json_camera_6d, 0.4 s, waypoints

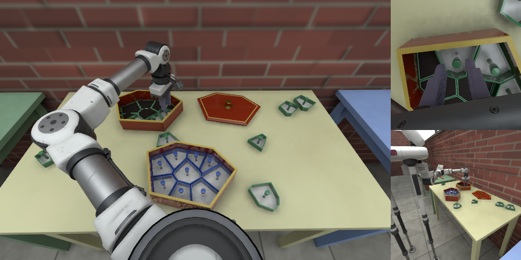R -123 -105 742, 0 65 76, -40 70 -60, 28. Base. Head 0 50. Camera 584, 0 -65 -76
{"arm": {"position": [-0.123, -0.105, 0.742], "rotation": [0.918, 0.300, -0.258, -0.396, 0.699, -0.596], "gripper": 0.028}, "base": [0.000, 0.000, 0.000], "head": [0.001, 0.869]}

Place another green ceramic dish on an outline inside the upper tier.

{"arm": {"position": [0.026, -0.072, 0.697], "rotation": [0.998, 0.048, -0.040, -0.063, 0.758, -0.649], "gripper": 0.028}, "base": [0.000, 0.000, 0.000], "head": [0.000, 0.869]}
